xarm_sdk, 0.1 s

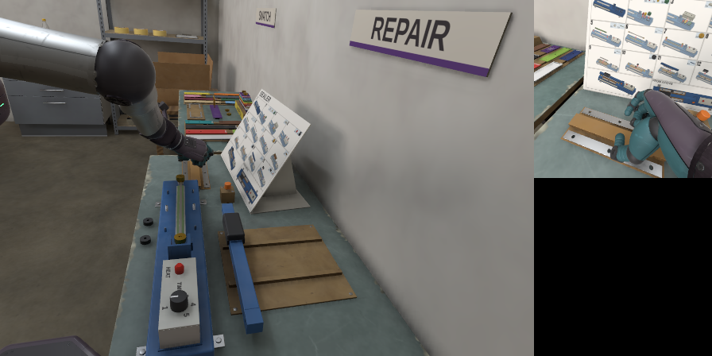R 531 378 58, 2 54 -84, 100 0 2, 21, tips 17 22 106, 17 72 108, 7 43 74, -10 40 66, -21 39 60. Base. Camera 497 -621 511, 25 86 -45, 97 -24 8
arm.set_servo_cartesian([531.5, 377.7, 58.4, 178.3, -32.4, 91.0])
arm.set_gripper_position(184)
arm.move_thumb(16.8, 21.7, 106.4)
arm.move_index(16.7, 71.8, 107.6)
arm.move_middle(6.6, 43.2, 73.9)
arm.move_ring(-10.0, 40.2, 65.8)
arm.move_little(-21.1, 38.7, 60.0)
base.move(0.0, 0.0, 0.0)

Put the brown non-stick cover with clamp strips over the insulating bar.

arm.set_servo_cartesian([532.2, 381.6, 50.6, 178.3, -32.5, 90.7])
arm.set_gripper_position(185)
arm.move_thumb(16.3, 21.0, 106.2)
arm.move_index(16.6, 72.4, 107.6)
arm.move_middle(6.6, 43.2, 74.0)
arm.move_ring(-10.1, 40.0, 65.5)
arm.move_little(-20.9, 38.6, 60.0)
base.move(0.0, -0.1, 0.0)
